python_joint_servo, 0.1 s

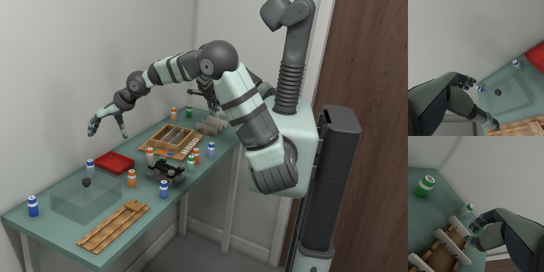R joints 119 20 -50 93 7 -15 70, 318 -673 90, -5 -11 -99, -35 -93 12, 14, tips 13 26 104, 20 53 105, 6 53 106, -8 34 55. L joints 151 -6 33 93 30 -21 8, 561 29 271, 0 0 -100, -100 0 0, 81, tips 13 10 103, 18 -89 104, 3 -89 105, -11 -90 102. Torso joints 749. Base. Camera 157 1059 825, 10 -89 -45, -99 -15 8
right.servo_j([2.071, 0.344, -0.880, 1.622, 0.122, -0.265, 1.216])
right.gripper.move(0.014)
right.move_thumb(0.013, 0.026, 0.104)
right.move_index(0.020, 0.053, 0.105)
right.move_middle(0.006, 0.053, 0.106)
right.move_ring(-0.008, 0.034, 0.055)
left.servo_j([2.632, -0.097, 0.574, 1.627, 0.520, -0.363, 0.137])
left.gripper.move(0.081)
left.move_thumb(0.013, 0.010, 0.103)
left.move_index(0.018, -0.089, 0.104)
left.move_middle(0.003, -0.089, 0.105)
left.move_ring(-0.011, -0.090, 0.102)
torso.move(0.749)
base.move(0.000, 0.000, 0.000)

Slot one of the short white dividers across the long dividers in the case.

right.servo_j([2.018, 0.425, -0.879, 1.553, 0.124, -0.253, 1.219])
right.move_middle(0.006, 0.052, 0.105)
left.servo_j([2.630, -0.096, 0.572, 1.626, 0.519, -0.363, 0.135])
